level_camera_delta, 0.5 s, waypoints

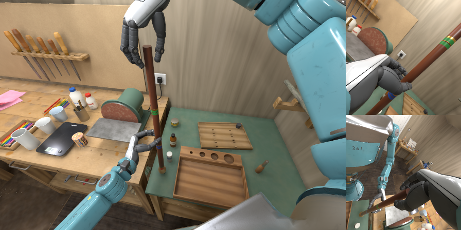R -59 135 336, 0 100 0, -79 0 -61, 33, tips 15 23 124, 21 71 126, 4 70 125. L -65 444 337, 86 9 50, 51 0 -86, 18, tips 16 -29 124, 23 -61 125, 3 -62 125. Base. Head -22 44. Camera 759, 0 69 72, 100 0 0

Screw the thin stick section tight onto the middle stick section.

R499501500500503499486t500507500i500491500m500493500 L500502500500500500485t504461482i497526488m501513495 B500500500
